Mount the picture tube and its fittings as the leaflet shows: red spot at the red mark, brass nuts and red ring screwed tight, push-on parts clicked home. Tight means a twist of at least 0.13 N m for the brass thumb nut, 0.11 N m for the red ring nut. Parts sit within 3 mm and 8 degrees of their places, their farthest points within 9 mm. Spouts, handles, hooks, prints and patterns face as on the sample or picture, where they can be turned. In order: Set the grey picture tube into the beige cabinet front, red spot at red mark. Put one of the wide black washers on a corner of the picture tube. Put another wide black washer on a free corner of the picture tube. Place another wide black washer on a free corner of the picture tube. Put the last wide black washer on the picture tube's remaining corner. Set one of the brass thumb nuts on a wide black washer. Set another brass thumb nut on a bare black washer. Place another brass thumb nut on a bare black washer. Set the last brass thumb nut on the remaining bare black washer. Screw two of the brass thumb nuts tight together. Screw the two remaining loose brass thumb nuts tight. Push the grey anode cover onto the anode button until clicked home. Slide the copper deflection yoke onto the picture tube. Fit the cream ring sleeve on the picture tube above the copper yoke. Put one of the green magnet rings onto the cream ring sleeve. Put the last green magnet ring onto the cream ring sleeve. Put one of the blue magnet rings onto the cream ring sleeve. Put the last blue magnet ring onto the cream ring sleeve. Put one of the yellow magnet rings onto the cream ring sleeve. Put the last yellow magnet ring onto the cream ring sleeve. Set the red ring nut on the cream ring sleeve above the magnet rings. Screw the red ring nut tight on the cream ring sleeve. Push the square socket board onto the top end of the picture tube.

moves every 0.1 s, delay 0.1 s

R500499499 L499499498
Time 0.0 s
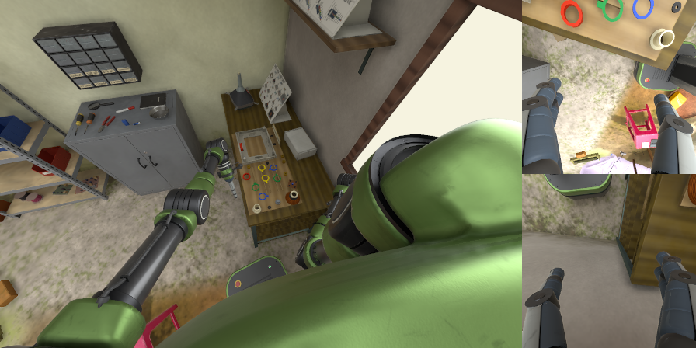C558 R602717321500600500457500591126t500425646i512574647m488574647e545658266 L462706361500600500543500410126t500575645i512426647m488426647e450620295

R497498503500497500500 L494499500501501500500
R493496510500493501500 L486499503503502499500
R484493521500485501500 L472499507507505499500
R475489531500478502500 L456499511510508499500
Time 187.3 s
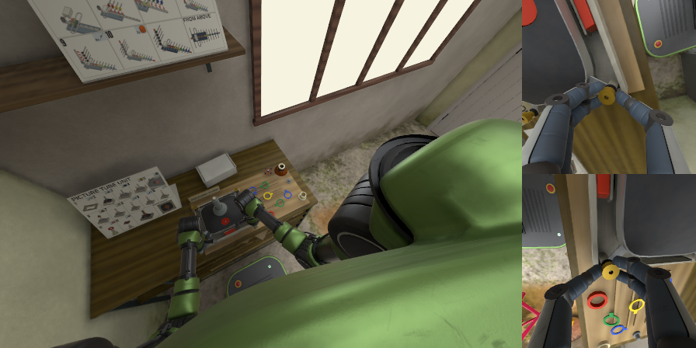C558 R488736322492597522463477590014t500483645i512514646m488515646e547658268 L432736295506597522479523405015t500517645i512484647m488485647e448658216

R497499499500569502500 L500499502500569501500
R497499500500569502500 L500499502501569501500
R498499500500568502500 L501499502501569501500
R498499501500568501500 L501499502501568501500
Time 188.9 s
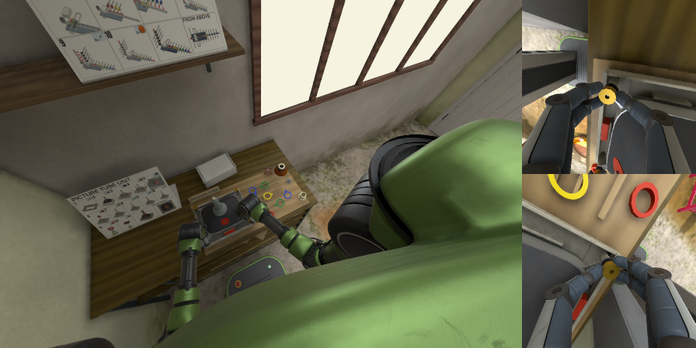C558 R487736323520597490586477455014t500484645i512515646m488516646e552657263 L432736296511597480456523587015t500517645i512484647m488486647e449657209

Rt500508498i500492498m500493498
Rt500504499i500496499m500497499 Lt500495498i500504499m500502499
Rt500500499i500499500m500499500 Lt500501500i500501500m500501500
Rt500499500i500501500m500501500 Lt500502500i500499500m500499500
Rt500497500i500503500m500503500 Lt500503500i500497500m500497500
Rt500497500i500504500m500504500 Lt500503500i500496500m500495500
Rt500497500i500504500m500504500 Lt500503500i500496500m500495500
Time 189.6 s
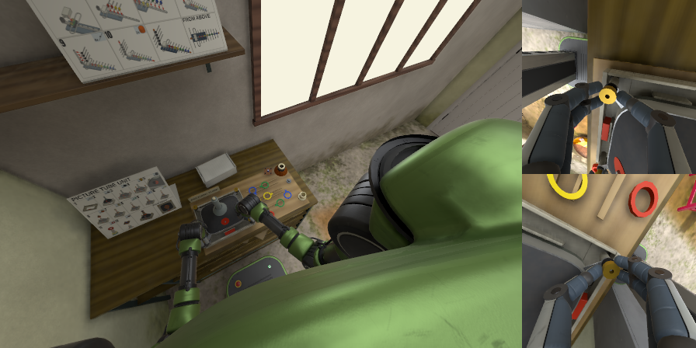C558 R487736323520597490586477455019t500481645i512517647m488518647e551657263 L432736296511597480456522587020t500520645i512481647m488484647e449657209

Ri500504500m500502500 Lm500495500
Rt500498500
hold
Li500500499
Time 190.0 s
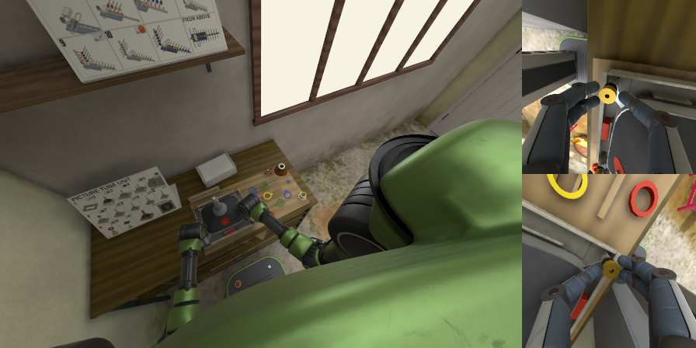C558 R487736323520597490586477455026t500478645i512521647m488521647e552657263 L432736296511597480456522587027t500522646i512478647m488479647e449657209

Rt500499500m500501500
hold
R501499498500493500500 L500500498500493500500
R500499498500480500500 L500500498500480500500
R500499497500464500500 L499500497500464500500
R500500497500449500500 L499499498500449500500
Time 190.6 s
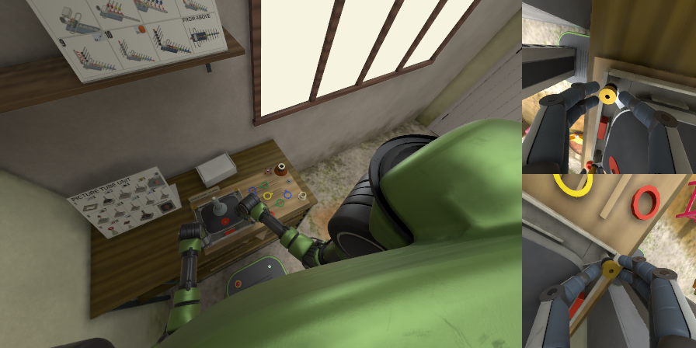C558 R487736323522597493593477470027t500477645i512521647m488522647e551657263 L432736296514597482442523578027t500522646i512478646m488479647e448657209

R500500497500440500500 L499499497500440500500
R500500497500435501500 L499499497500435501500
R501499497499433501500 L499500497500433501500
R501499497499432500500 L499499498500432501500
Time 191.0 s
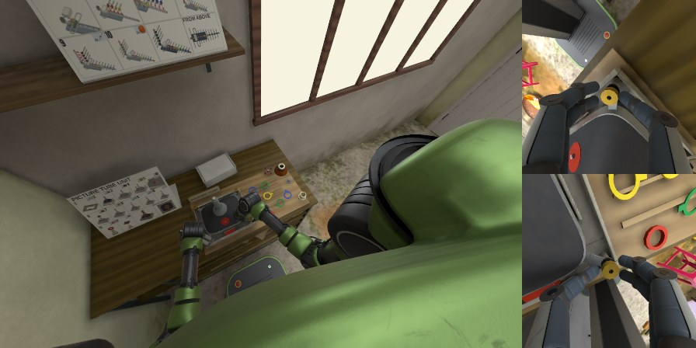C558 R487736322522597509591477535027t500477645i512521647m488522647e550657264 L432736295523597495406523524027t500523646i512478646m488479647e448657211

R501499497499432500500 L500499498500432500500
R501499497500432500500 L500499498500432500500
R502500498499432500500 L501500497499432500500
R503500498499433500500 L501500497499432500500
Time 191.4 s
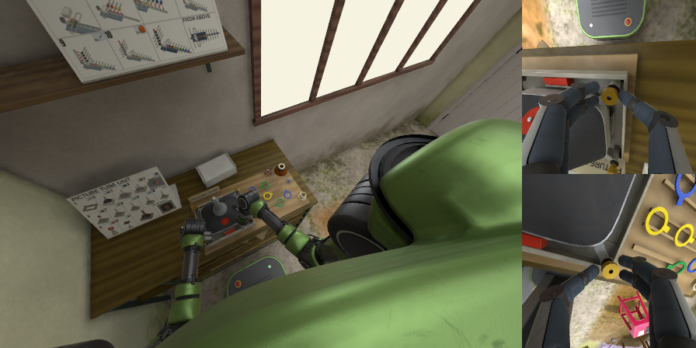C558 R487736322512597520550476583027t500477645i512521647m488522647e549658265 L432736295521597510411524461027t500523646i512478646m488479647e448657213

R503500498499433500500 L502499497499433500500
R502499499499433500500 L502499498499433500500
R502499499499433499500 L502499498499433500500
R502499500500433499500 L502500498499433500500
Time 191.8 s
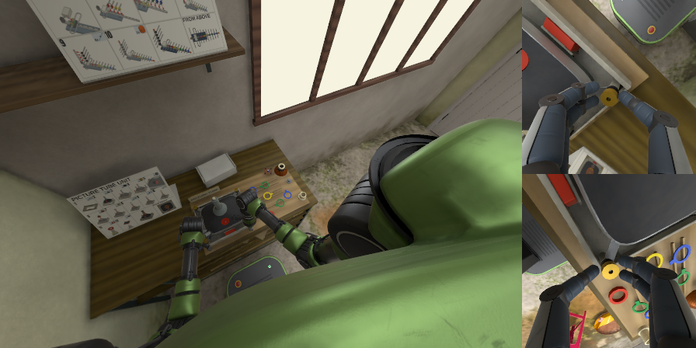C558 R488736322495597523480477595027t500477645i512521647m488522647e547658267 L432736295509597522462523411027t500523646i512478646m488479647e447657215

R503499500500433499500 L502500498499433500500
R502499500500432499500 L503499499500432500500
R502499500499432499500 L503499499500432500500
R502500501499432499500 L503499500500432500500
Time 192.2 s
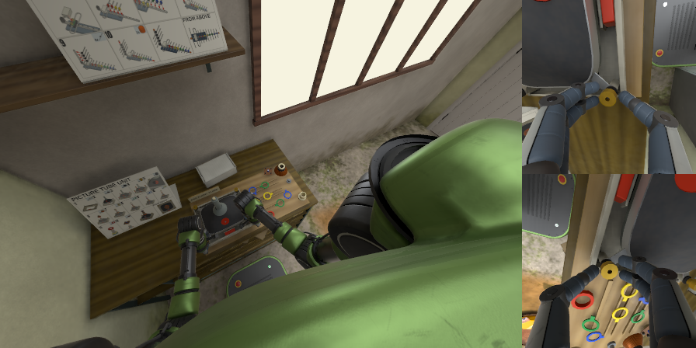C558 R488736322480597512416477548027t500477645i512521647m488522647e546658268 L433736295490597521541523412027t500523646i512478646m488479647e447658216

R502500501499432499500 L502500500499433499500
R501500501500432499500 L502500500500433499500
R500499501500432499500 L502499501500432499500
R500499501500433499500 L502499501500432499500
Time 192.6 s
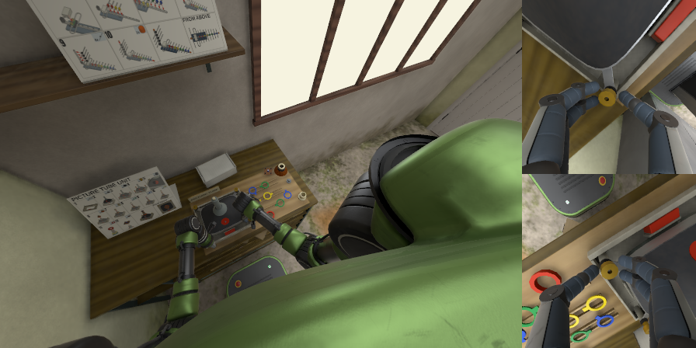C558 R488736323478597495405477478027t500477645i512521647m488522647e547658267 L433736295479597509590523463027t500523646i512478646m488479647e448657215

R500499501500433500500 L501499501500432499500
R500499501501433500500 L500499501500432499500
R499499501501432500500 L500499501500433500500
R499500501501432500500 L500499501500433500500
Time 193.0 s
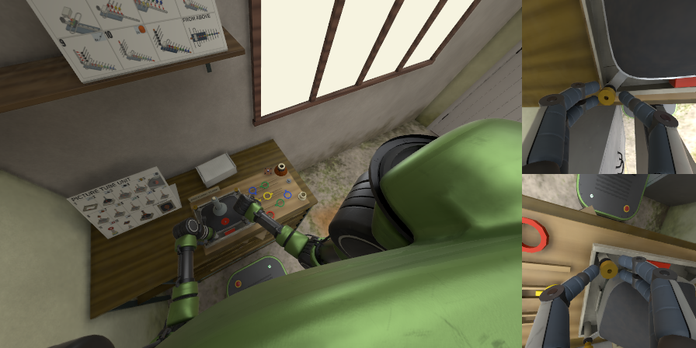C558 R488736323487597481445477419027t500477645i512521647m488522647e549658265 L432736296479597492591523535027t500523646i512478646m488479647e449657213

R498500500501432500500 L500500501501433500500
R499500500501433500500 L499500501501432500500
R499499500501437500500 L499500501501436500500
R499499500501444500500 L499499501501444500500
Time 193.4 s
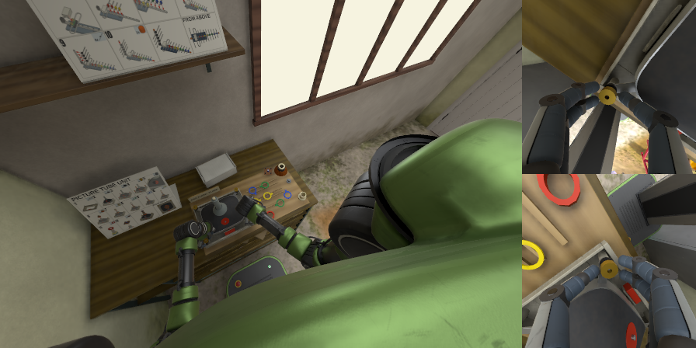C558 R487736323504597477514477404027t500477645i512521647m488522647e551657263 L432736296490597479544523587027t500523646i512478646m488479647e449657210

R499499500501457500500 L500499501501458500500
R499499500501474500500 L501499500501474500500
hold
hold
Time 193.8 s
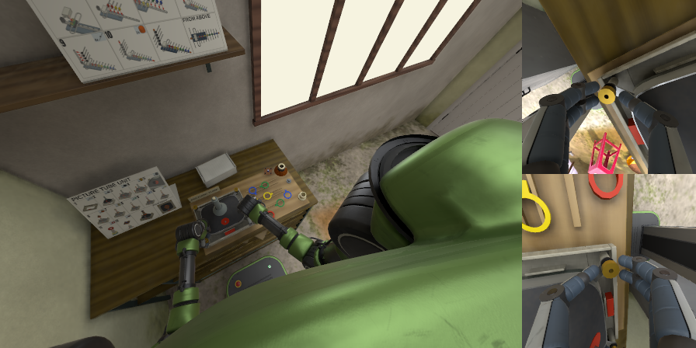C558 R487736323512598481548478415027t500477645i512521647m488522647e552657263 L432736296498597478510522597027t500523646i512478646m488479647e449657209

R501500499
hold
Rt500504500i500495500m500496500 Lt500496500i500503500m500504500
Rt500505500i500494500m500495500 Lt500495500i500504500m500505500
Rt500505500i500494500m500495500 Lt500495500i500504500m500505500
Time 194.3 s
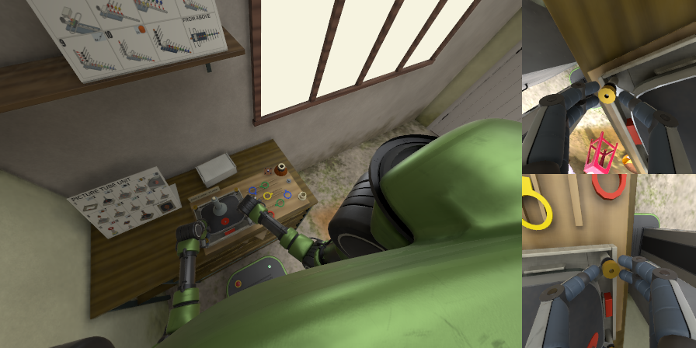C558 R487736323512598481549478416023t500479645i512519647m488520647e552657263 L432736296498598478508522597024t500521646i512480646m488480647e449657209

Rt500505500i500494500m500495500 Lt500495500i500504500m500505500
Rt500500499i500499499m500495500 Lt500499500i500504500m500505500
Rt500502499i500497498m500498499 Li500499500m500506500
Rt500506498i500494498m500497498 L500500499t500496498i500502499m500502499
Rt500509498i500493498m500495498 Lt500492497i500504498m500503498
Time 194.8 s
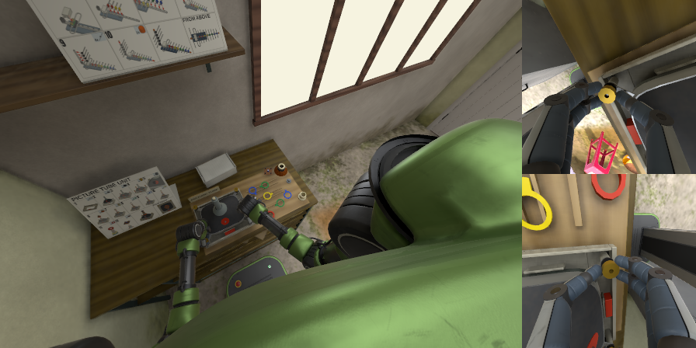C558 R487736323512598481549478416017t500482645i512516647m488516647e552657263 L432736296498598478508522597018t500518646i512482647m488485647e449657209

Rt500507498i500494499m500496499 Li500505499m500503498
Ri500494498 Lm500504498
Rm500495498
hold
R500499499500502500500 L500499499500502500500
R501499499500513500500 L501499499500514500500
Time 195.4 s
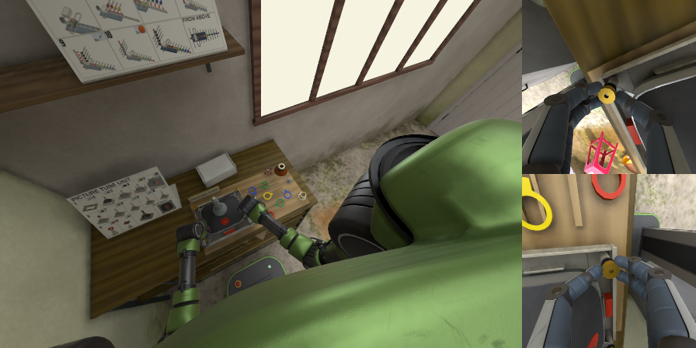C558 R487736323512598481549478415016t500483645i512516647m488516646e552657263 L432736296498598478509522597016t500517645i512482647m488485646e449657209

R502499499500528500500 L501499499500528500500
R502499499500544500500t500507498i500494498 L502500498500544500500
R503499499500556500500 L502500498500556500500
R503499499500563500500t500508497i500494498 L502499498500563500500t500493498i500506498m500505499
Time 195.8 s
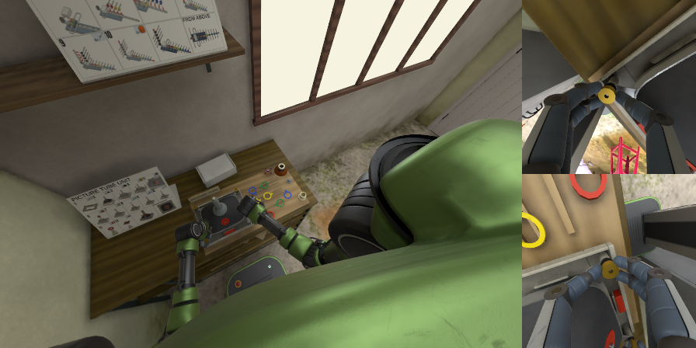C558 R487736323505597478521478405016t500482645i512515647m488515646e552657263 L432736296491597479538523590016t500517645i512482647m488485646e449657209

R503500499500567500500t500509497 L502499498500567500500t500492497i500507497m500505498
R503500498501568500500 L502499497501568499500t500491497m500506498
R503499497501568500500 L501499498501568499500
R502499497500568500500 L501499498500568499500
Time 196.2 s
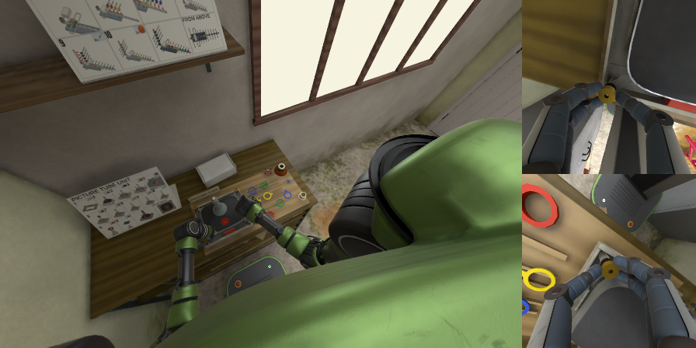C558 R488736323487597482445478420015t500482645i512514647m488515646e550658265 L433736295478597492591523534015t500516645i512482646m488486646e449657212

R502499497500568500500 L501499498500568499500
R501500496499568500500 L500499498500568499500
R501499496500568500500 L500499499500568499500
R500499496499568500500 L499499499500568500500
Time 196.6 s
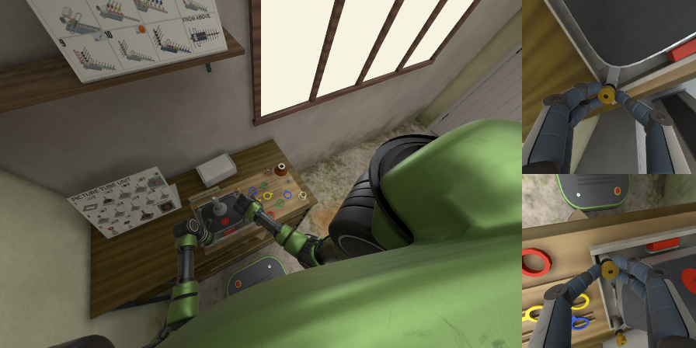C558 R488736323478597494407477470015t500482645i512514647m488515646e548658266 L432736295479597507593523471016t500516645i512482646m488485646e448657214

R500499496499568500500 L499499499500568500500
R499499496499567500500 L499499500500568500500
R498499496499567500500 L500499500499569500500
R498499496499567500500 L500499500499569501500
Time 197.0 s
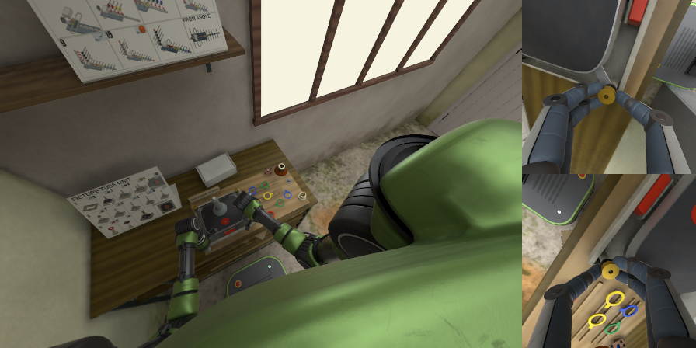C558 R488736323480597511412477541015t500482645i512514647m488515646e547658268 L432736295489597520549523416016t500516645i512482646m488485646e448657216

R498499496499568501500 L500499501500569501500
R497499497499568501500 L500499501500568500500
R497499497500568502500 L500499501500568500500
R497499498500568502500 L500499501500568501500
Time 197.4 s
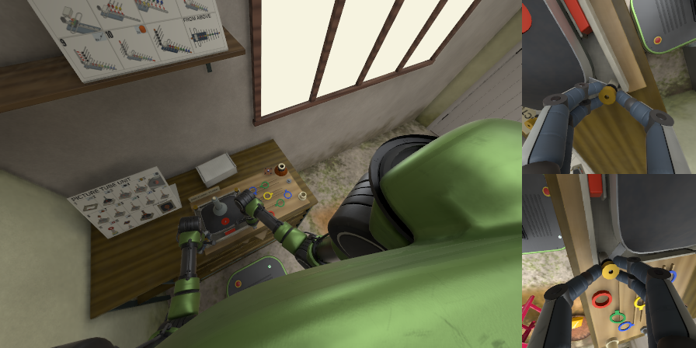C558 R488736322495597523471477593015t500483645i512514647m488515646e547658268 L432736295508597522470524408016t500517645i512483646m488486646e448658216

R497499499500568502500 L501499501500569501500
R497499500500568502500 L501499501500569501500
R497499500500568502500 L501499501500569501500
R497499501500568501500 L502499501500568501500
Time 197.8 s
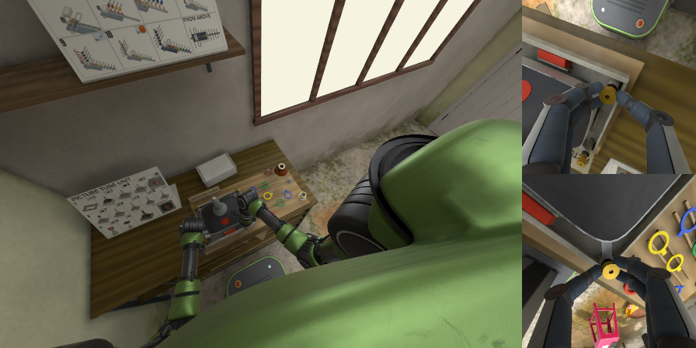C558 R488736322511597521543476587015t500483645i512515647m488516646e549658266 L431736295521597511415524453016t500518645i512483646m488486646e448657214

R498499501500568501500 L502499501501568501500
R498499501500568501500 L502500501501568501500
R499499502501568502500 L502500501501569501500
R499499502501567501500 L503500501501569501500
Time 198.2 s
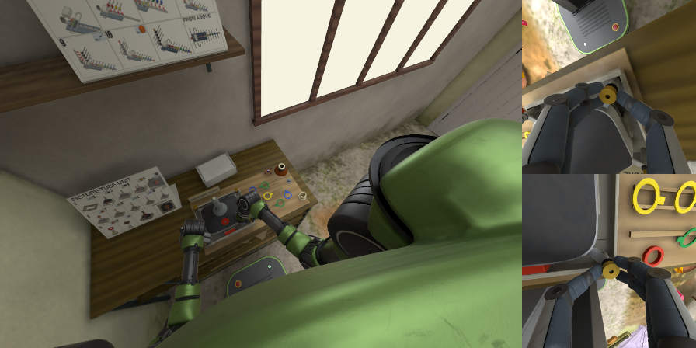C558 R487736322522597508591476534015t500483645i512515647m488516646e550657264 L432736296523597494406523524016t500518645i512484646m488487646e448657212

R500499502501566501500 L503499500501567501500
R500499502501560501500 L503499500501560500500
R500499501501551501500 L502500500501551500500i500505499m500503499
R500499500501534501500 L501500500501535500500
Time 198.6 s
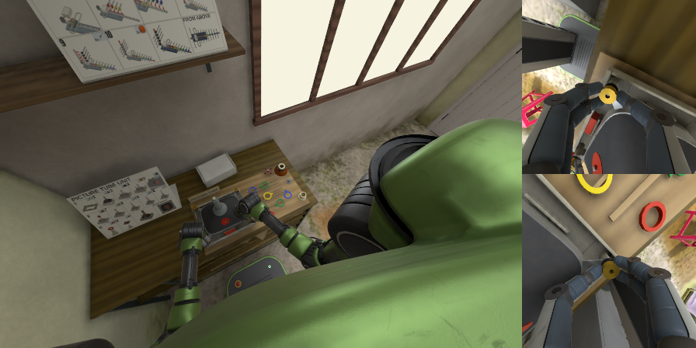C558 R487736323523597494594477475015t500483645i512515647m488516646e551657263 L432736296515597483437523574016t500518645i512484646m488487646e449657210

hold
hold
R500499499500502500500
Lt500494498i500505498m500503499
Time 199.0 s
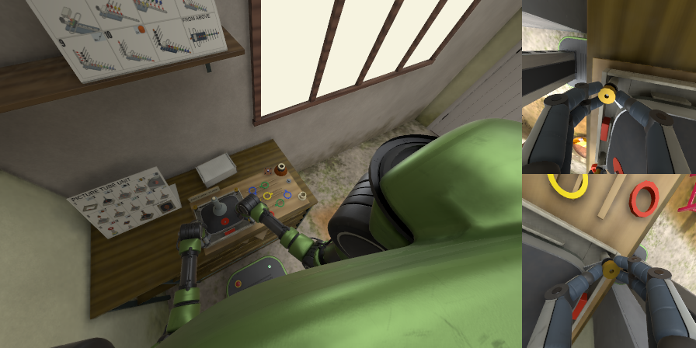C558 R487736323520597490587478455015t500484645i512515647m488516646e551657263 L432736296510597480455522587015t500517645i512483646m488486646e448657209

hold
Rt500504498i500496499m500497499 Lt500497499i500503499m500502499
Rt500499500i500499500m500499500 Lt500499500i500500501m500501500
Rt500498500i500501500m500501500 Lt500501500i500499500m500499500
Rt500497500i500503500m500503500 Lt500503500i500497500m500497500
Rt500497500i500504500m500504500 Lt500504500i500496500m500496500
Rt500497500i500504500m500504500 Lm500496500
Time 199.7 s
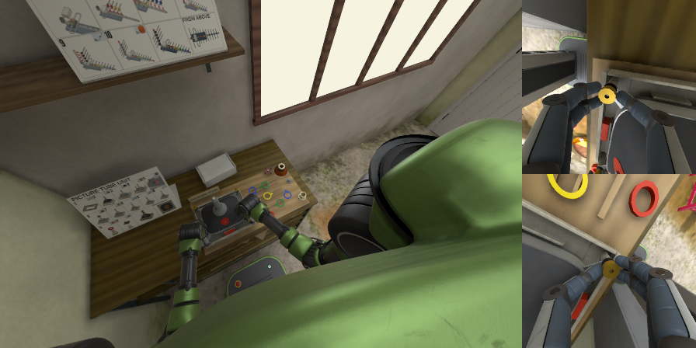C558 R487736323520597490586477455021t500480645i512518647m488519646e551657263 L432736296511597480456522587022t500520646i512480647m488483647e449657209

L501499499i500499500m500496500
Ri500503499m500501500 Lt500501500
Rt500499500i500501499 Lm500498500
hold
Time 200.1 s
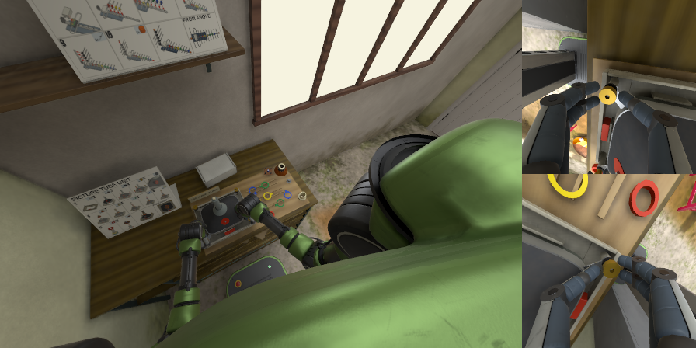C558 R487736323520597490586477455026t500478645i512521647m488521647e552657263 L432736296511597480456522587026t500522646i512478647m488479647e449657209

R501500499500493500500 L500499499500493500500
R501500498500480500500 L499499499500480500500
R501500497500464500500 L499499498500464500500
R500499497500449500500 L499500498500449500500
R500499497500440500500 L499500497500440500500
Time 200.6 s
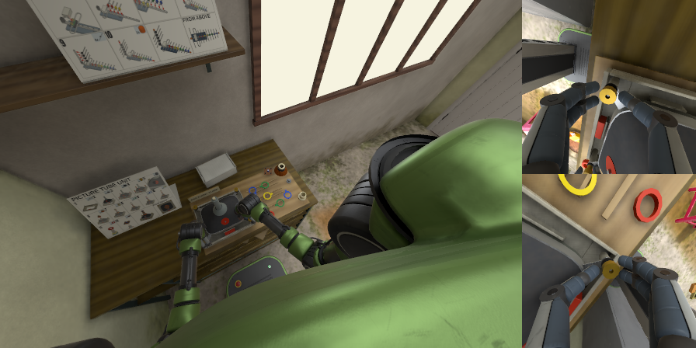C558 R487736323522597493593477470026t500478645i512521646m488521647e551657263 L432736296514597482442523578027t500522646i512478647m488479647e449657209

R500499497500435500500 L499500497500435501500
R500499497500433501500 L499499497500433501500
R501499497499432501500 L499499497500432501500
R501499497499432500500 L500499497500432500500
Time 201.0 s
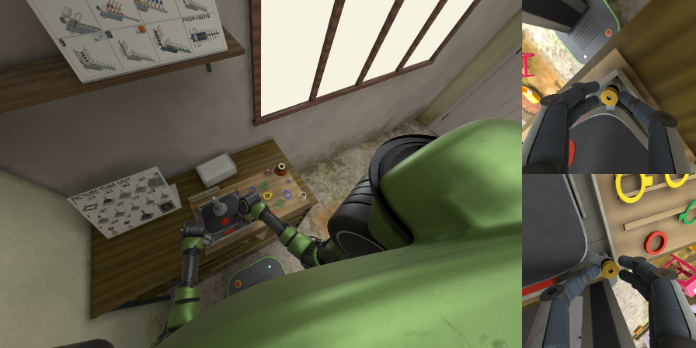C558 R487736322521597511587476544026t500478645i512521646m488521647e550658264 L432736295523597497404523515027t500522646i512478647m488479647e448657212

R502500497499433500500 L501499498500432500500
R502500498499433500500 L501499498499432500500
R502500498499433500500 L501500497499433500500
R502499498499432500500 L502500497499433500500
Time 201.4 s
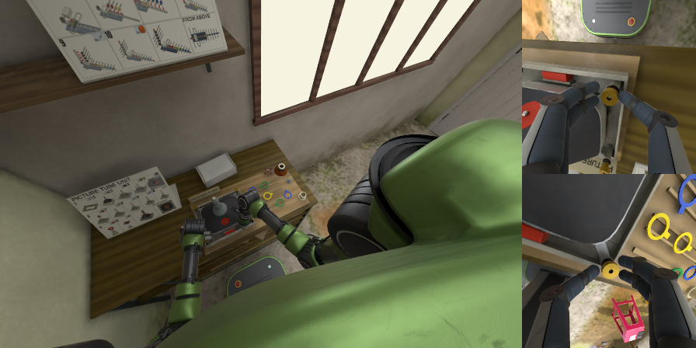C558 R487736322510597521542477588026t500478645i512521646m488521647e548658266 L432736295520597512415524453027t500522646i512478647m488479647e448657214

R502499499500432500500 L502499498499433500500
R503499499500432499500 L502499498499433500500
R503500500500433499500 L502499498499433500500
R503500500499433499500 L502500498499432500500
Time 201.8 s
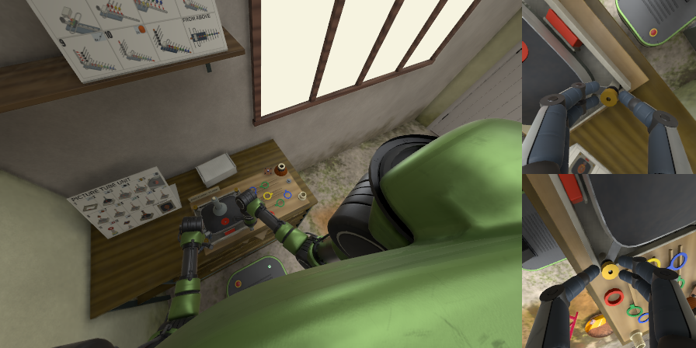C558 R488736322491597522462476590026t500478645i512521646m488521647e547658267 L432736295505597523479523405027t500522646i512478647m488479647e447658216

R502499500499433499500 L502500499499432500500
R502499500499433499500 L502500499500432500500
R502499501500432499500 L503499500500433500500
R501500501500432499500 L503499500500433499500
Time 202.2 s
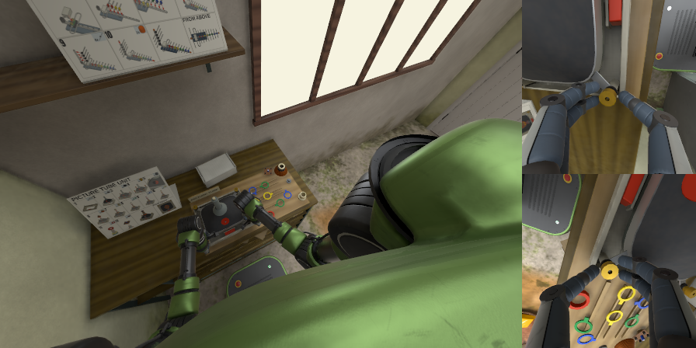C558 R488736322480597512416477549026t500478645i512521646m488521647e546658268 L432736295490597521541523412027t500522646i512478647m488479647e447658216

R501499501500432499500 L502499500500432499500
R500499501500432499500 L502499500500432499500
R500499501500433499500 L502499501500432499500
R500500501500433500500 L501499502500432499500
